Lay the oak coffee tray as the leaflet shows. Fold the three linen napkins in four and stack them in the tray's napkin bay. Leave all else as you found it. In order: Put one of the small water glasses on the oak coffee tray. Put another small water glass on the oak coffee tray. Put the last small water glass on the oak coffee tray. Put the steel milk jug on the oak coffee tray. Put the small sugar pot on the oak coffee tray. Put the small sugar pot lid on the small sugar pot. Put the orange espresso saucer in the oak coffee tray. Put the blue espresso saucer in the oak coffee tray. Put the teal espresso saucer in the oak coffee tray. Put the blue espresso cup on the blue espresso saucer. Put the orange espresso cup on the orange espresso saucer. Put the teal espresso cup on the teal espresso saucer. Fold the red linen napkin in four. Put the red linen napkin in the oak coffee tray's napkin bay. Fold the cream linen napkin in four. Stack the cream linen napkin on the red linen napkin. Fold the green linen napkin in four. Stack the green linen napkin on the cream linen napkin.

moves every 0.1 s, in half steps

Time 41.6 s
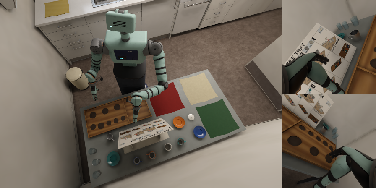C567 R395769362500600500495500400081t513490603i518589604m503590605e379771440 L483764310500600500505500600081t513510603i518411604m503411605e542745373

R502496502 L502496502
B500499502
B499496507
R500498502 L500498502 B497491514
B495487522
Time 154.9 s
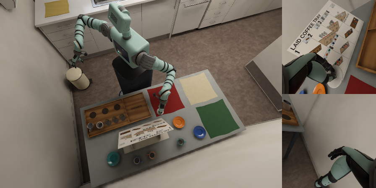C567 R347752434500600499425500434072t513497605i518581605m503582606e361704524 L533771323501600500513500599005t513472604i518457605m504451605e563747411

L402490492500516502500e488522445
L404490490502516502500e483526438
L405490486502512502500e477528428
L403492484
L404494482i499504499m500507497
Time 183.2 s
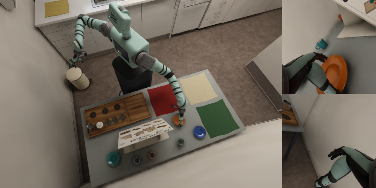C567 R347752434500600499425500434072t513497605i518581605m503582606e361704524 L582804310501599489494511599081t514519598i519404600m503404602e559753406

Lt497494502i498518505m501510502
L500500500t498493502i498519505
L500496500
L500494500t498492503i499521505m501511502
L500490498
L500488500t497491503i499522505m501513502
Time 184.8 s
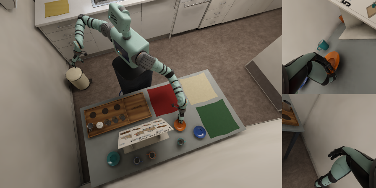C567 R347752434500600499425500434072t513497605i518581605m503582606e361704524 L582801310501599489494511599009t514473603i518452603m503450602e560752406

Lt500488496i499512497m500506500
Lt501484493i499513495m500505499
Lt501481492i499513494m500505498
Lt502478491i499515494m501509498
Lt501489497i500507498m500504499
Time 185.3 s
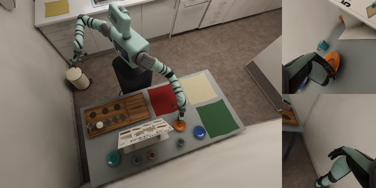C567 R347752434500600499425500434072t513497605i518581605m503582606e361704524 L582801310501599488494512599008t513475603i515456603m504453603e560752406

Lt501500500i501499500m500499500
Lt501501500i502496501m500497500
Lt500501500i501496500m500496500
Lt499502500i501496501m500496501
Lt499503500i500496500m500496500
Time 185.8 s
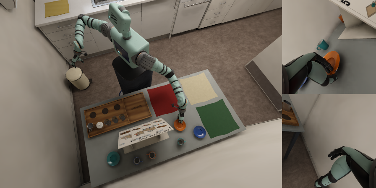C567 R347752434500600499425500434072t513497605i518581605m503582606e361704524 L582802310500599489494511599014t514477604i517451604m503449604e560752406

Lt499509500i500487501m500488501
Lt499514500i500482501m500484501
Lt499519501i501478502m500482502
Lt500520501i501478501m500480501
Lt500517500i501479500m500479500
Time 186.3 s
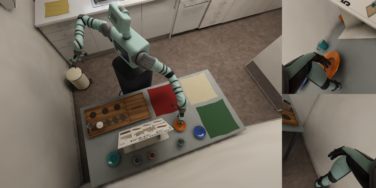C567 R347752434500600499425500434072t513497605i518581605m503582606e361704524 L582801310501599489494511599061t513499605i518424606m503426606e560752406

Lt500518497i500481497m500479499
Lt500518494i500482494m500481496
Lt502520490i500486492m500481491
Lt497518488i500482488m500484490
Lt499513490i500485489m500486489
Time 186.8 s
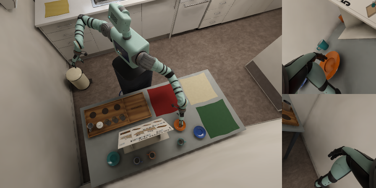C567 R347752434500600499425500434072t513497605i518581605m503582606e361704524 L582801310501599489494511599081t512526595i518399597m503397597e560752406

Lt499507493i500488490m500490492
Lt501504496i500494495
hold
hold
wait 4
L500494500
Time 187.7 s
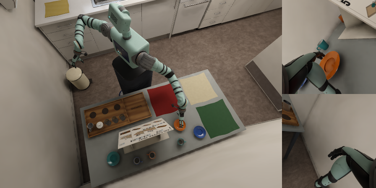C567 R347752434500600499425500434072t513497605i518581605m503582606e361704524 L582801310501599489494511599081t513531589i518390590m503389590e560752406

L500488500
L500482498
L498478498
L500480490502500500500
L502486478504500501500
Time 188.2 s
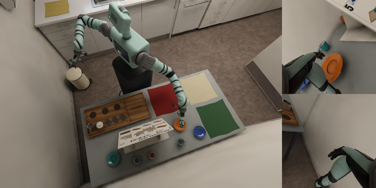C567 R347752434500600499425500434072t513497605i518581605m503582606e361704524 L582797309501599490494510599081t513531589i518390590m503389590e561751406

L504492470506500501500
L502494468506500499500
L502494470506500499500
L503496474
L502496480504500501500
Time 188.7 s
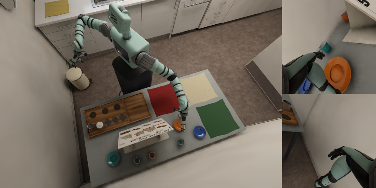C567 R347752434500600499425500434072t513497605i518581605m503582606e361704524 L583797301500600495494505600081t513531589i518390590m503389590e564749396

L501494486
L501496492
L500498498500500498500
hold
hold
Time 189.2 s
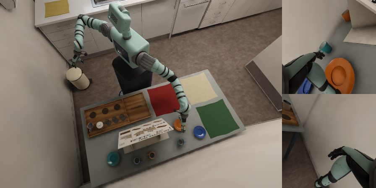C567 R347752434500600499425500434072t513497605i518581605m503582606e361704524 L584796299501600497494503600081t513531589i518390590m503389590e564748394

L500496500
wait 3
L498504500
L498510502
L498518502
L498522500
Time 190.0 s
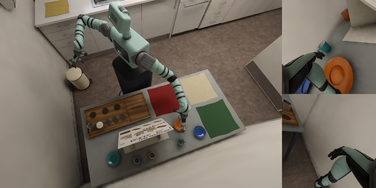C567 R347752434500600499425500434072t513497605i518581605m503582606e361704524 L583799299500600497494503600081t513531589i518390590m503389590e563749393

L498522500
L500520502
L500516502498498502500
L498510500
L498504500500500500500
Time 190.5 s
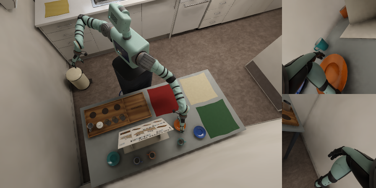C567 R347752434500600499425500434072t513497605i518581605m503582606e361704524 L583805299500600496493504600081t513531589i518390590m503389590e561751393

hold
hold
Li500503503m500503503
Li500509507m500508507
Li500513509m500512509
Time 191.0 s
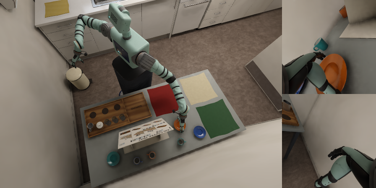C567 R347752434500600499425500434072t513497605i518581605m503582606e361704524 L583805299500600496494504600081t513531589i518395594m503394595e561751392

Li500513509m500512509
Li500512508m500512508
Li500499499m500512506
Lt500495504i500505501m500500499
hold
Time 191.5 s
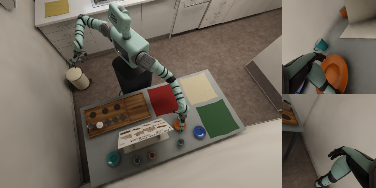C567 R347752434500600499425500434072t513497605i518581605m503582606e361704524 L583805299500600496494504600081t513531590i518402599m503406603e561751392

Lt500491507i500507504m500499499
Lt500492506i500507504
Li499508503m500503501
Lt499499501i499508503
Li499509503
Lt498500500i499509504
Li499510504m500502501
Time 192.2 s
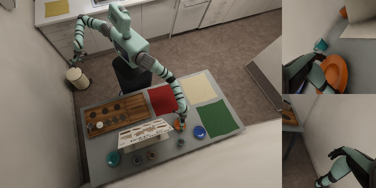C567 R347752434500600499425500434072t513497605i518581605m503582606e361704524 L583805299500600496494504600081t513524596i518403600m503406602e561751392

hold
Lt499498501i499511504m501503501
hold
Lt499497501i499513504m501503501
Lt499496502m500504501
Li499514505
hold
Lt498496501i499516505m500506501
Lt497496501i499518505
hold
Lt497495502i498520505m501507501
L502500500
Lt497494503i498521506m501509502
Li498522506
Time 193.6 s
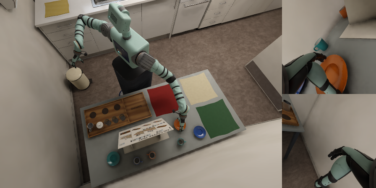C567 R347752434500600499425500434072t513497605i518581605m503582606e361704524 L583805299500600496494504600081t514520598i519404600m503407603e562751392

hold
Lt496492503i498524506m501509502
Lt496491503m501510502
Lt496490503i498525505
L502498500i498526505
L502496500t497489504m501511502
L500494500t497488504i498527505
L500492500
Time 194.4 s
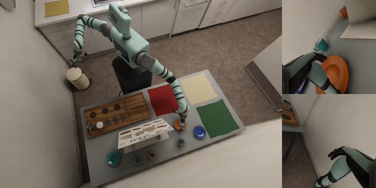C567 R347752434500600499425500434072t513497605i518581605m503582606e361704524 L583804299500600496494504600081t513521598i519406601m503409604e562751393

L500492500t497486505i498527505m501511501
L500490500
L498490500
L498492500
L500494502t500481507i498530506m501515503
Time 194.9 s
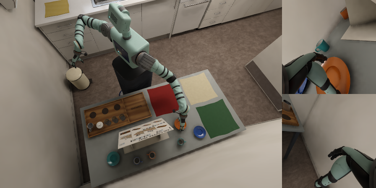C567 R347752434500600499425500434072t513497605i518581605m503582606e361704524 L583802299500600496494504600081t511522598i518412603m503414604e562750393

Lt500476507m501512503
L502502502t501474507i498528503m501514501
Lt503466502i500514498m500508499
Lt503463497i500516493m500516496
Lt503464492i500518491m500520495
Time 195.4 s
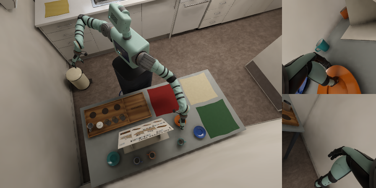C567 R347752434500600499425500434072t513497605i518581605m503582606e361704524 L583802299500600496494504600023t513477604i517447604m504435604e562750393

Lt503472490i500519492m500521496
Lt502482492i500516495m500516498
Lt502489496i500513497m500509500
Lt502487495i500514495
L500498500500500500500t503482492i499517493m500506498
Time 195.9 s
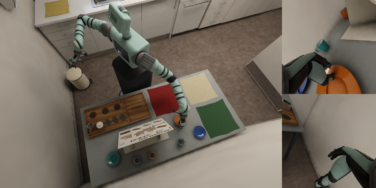C567 R347752434500600499425500434072t513497605i518581605m503582606e361704524 L583802299500600497494503600007t512471602i518452604m504450604e563750393

L500498500
Lt504477490i497520492m500510497
Lm500510497
hold
L500498500500500500500
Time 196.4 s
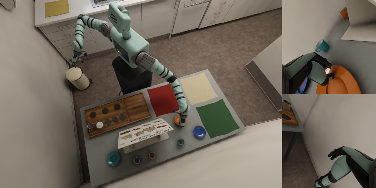C567 R347752434500600499425500434072t513497605i518581605m503582606e361704524 L583801299500600497494503600004t512470602i518454604m504453605e563750393

hold
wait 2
Lt505479491i498517492
Lt502490497i499508497m500503499
Lt500501500i500499500m500499500
Lm500499500
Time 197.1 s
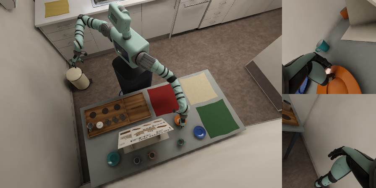C567 R347752434500600499425500434072t513497605i518581605m503582606e361704524 L583801299500600498494502600007t511472602i519452605m504452605e563749393

Lt500501500i500499500m500498500
Lt500502500i500500499
L500498500t500504500i500498499m500497499
Lt501512501i500488500m500489499
Lt501520502i500480500m500481499
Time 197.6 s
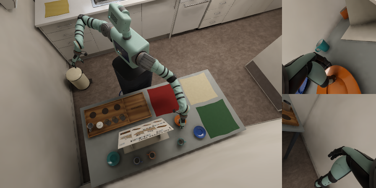C567 R347752434500600499425500434072t513497605i518581605m503582606e361704524 L583802299500600497494503600021t512479603i519445605m504445604e563750393

Lt501523501i499476500m500480500
Lt501517501i499483500m500481500
Lt500508500
Lm500495501
hold
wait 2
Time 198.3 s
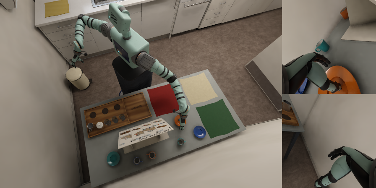C567 R347752434500600499425500434072t513497605i518581605m503582606e361704524 L583802299500600497494503600061t512497604i518424605m503424606e563750393

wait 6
L500496502t501502501i500497501m500497500
L502494502498500500500t501508501i500492501m500492500
L502488502t500513499i500488500m500487500
L500484502t500516495i500485495m500483496
L499482504498500500500t500517493i500484492m500484494
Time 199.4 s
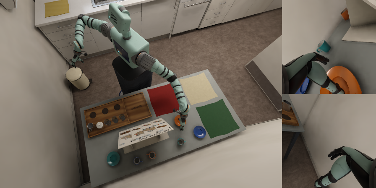C567 R347752434500600499425500434072t513497605i518581605m503582606e361704524 L583799299500600496494504600081t513511603i518411604m503409604e563749394

L499482504t500517490i500484491m500482489
L500486508t498517489i500482488m500484489
L504490513t500511491i500486489
L505494517i500489491m500493495
L503496517t501503496i500493492
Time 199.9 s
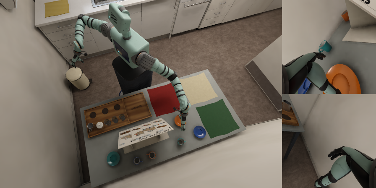C567 R347752434500600499425500434072t513497605i518581605m503582606e361704524 L584797303500600495494505600081t513530591i518391592m503391592e564748397

L503496517i500498497
L505496517i500500499m500499499
L505496517
L503496517
L503498517
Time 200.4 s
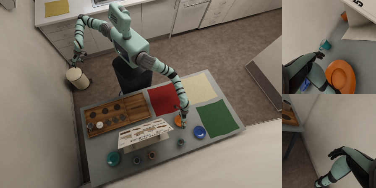C567 R347752434500600499425500434072t513497605i518581605m503582606e361704524 L585797307500600495494505600081t513531589i518390590m503389591e565748402

L504500513
L503504507
L500508502
L498506502
L500504500
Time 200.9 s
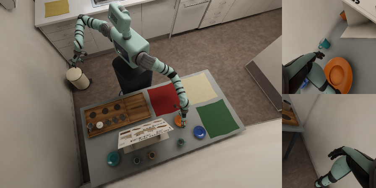C567 R347752434500600499425500434072t513497605i518581605m503582606e361704524 L586799309500600495494505600081t513531589i518390590m503389591e564748403

hold
hold
hold
L498502502
L498506500
L500512500500502500500
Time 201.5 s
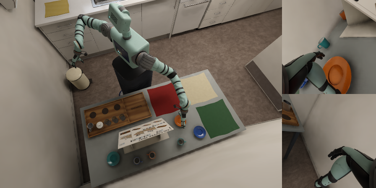C567 R347752434500600499425500434072t513497605i518581605m503582606e361704524 L586800309500600495494505600081t513531589i518390590m503389591e564748403

L500516500
L498516500
L498514500
L498510500
L500506500
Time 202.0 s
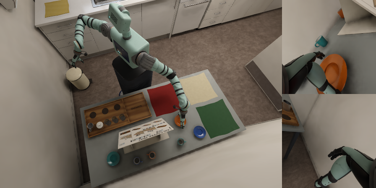C567 R347752434500600499425500434072t513497605i518581605m503582606e361704524 L585805309500600495495505600081t513531589i518390590m503389591e563750402

L500502500
hold
hold
Li500505504m500505504
hold
Li500505504m500505504
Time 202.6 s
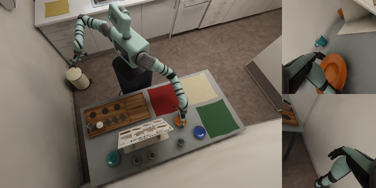C567 R347752434500600499425500434072t513497605i518581605m503582606e361704524 L585805309500600495494505600081t513532589i518394593m503393594e562750402

Li500505504m500505504
Li500505504m500505504
Li500505504m500505504
Li500505503m500505503
Li500501500m500505503
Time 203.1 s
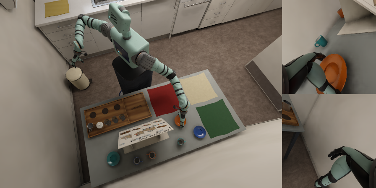C567 R347752434500600499425500434072t513497605i518581605m503582606e361704524 L585805309500600495494505600081t513532589i518399597m503400599e563750402

Lm500505503
Li500499499m500505503
Lm500505503
Lt500497503i500502502m500501500
Lt500492506i500506503m500502500
Lt500487508i500510504m500504500
Lt500488508i500510504m500506501
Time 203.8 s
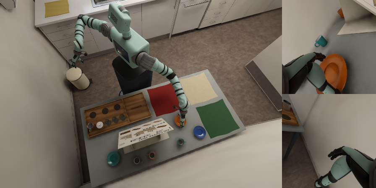C567 R347752434500600499425500434072t513497605i518581605m503582606e361704524 L585805309500600495494505600081t513528592i518401598m503404601e563750402

Lt500489507i500510504m500506502
Lt500490506i500510504m500506502
Li500511505m500506502
Lt500491505i500512505m500507502
Lt499491504
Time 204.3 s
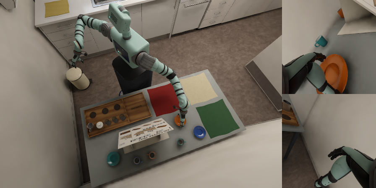C567 R347752434500600499425500434072t513497605i518581605m503582606e361704524 L585805309500600495494505600081t514522597i518403599m503407603e563750402

hold
hold
Lt498495501i499513504m500508501
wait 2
Lt497498501i500515505
L500498498502498498500
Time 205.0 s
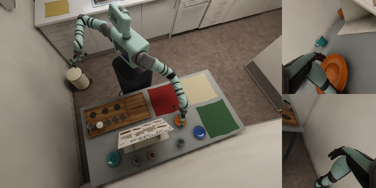C567 R347752434500600499425500434072t513497605i518581605m503582606e361704524 L585805309500600495494505600081t514518599i518402598m503406602e562750402

L500496498
L500496500
L500494500t497498500m500508502
L500492500
L500490500
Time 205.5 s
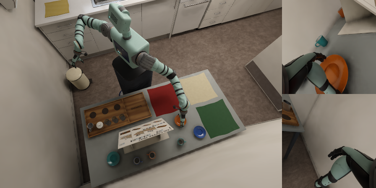C567 R347752434500600499425500434072t513497605i518581605m503582606e361704524 L586804309501600496494504600081t513519598i518403599m503407603e563750402

L498490500
L498490500
L500490500t498499500i500515505m500509502
L500488500
L500488500
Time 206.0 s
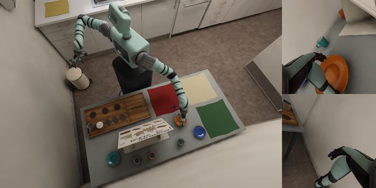C567 R347752434500600499425500434072t513497605i518581605m503582606e361704524 L585802309501600496494504600081t513520598i518403599m503407603e564749402

hold
hold
hold
L495486505e497502506
L490476510
L481474517500502502500
